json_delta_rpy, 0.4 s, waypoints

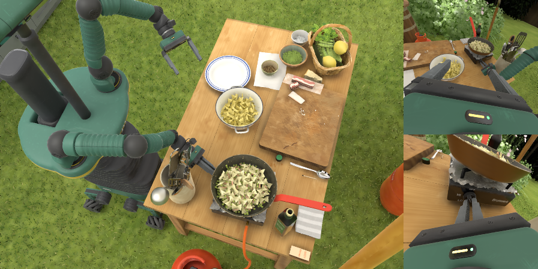R 635 -47 42, 87 -32 -38, -8 -85 52, 10. L 444 293 364, 68 -56 -47, -64 -77 -1, 110. Base. Camera 879 -616 1572, -21 43 -88, 96 27 -9

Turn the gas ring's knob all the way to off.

{"right": {"position": {"x": 5.0, "y": -1.6, "z": 0.3}, "rotation": {"roll": 33.6, "pitch": -7.3, "yaw": -17.0}, "grip": 0.06}, "left": {"position": {"x": 1.0, "y": -0.5, "z": -0.4}, "rotation": {"roll": 0.1, "pitch": 0.0, "yaw": 0.0}}, "base": {"forward": 0.1, "left": 0.0, "turn_left": 0.0}}
